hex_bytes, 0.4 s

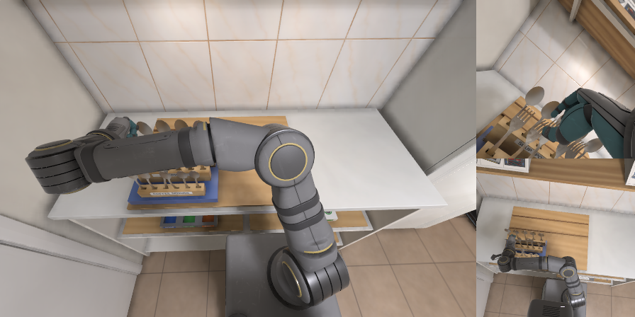R -267 352 321, -8 92 38, 7 -38 92, 11, tips 12 23 104, 13 56 105, 6 37 62. Base. Head -2 53. Camera 595, 0 80 60, 100 0 0

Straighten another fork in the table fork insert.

6F18DB8F392F6B57B6DBA800800800800800800800800800800800800800800
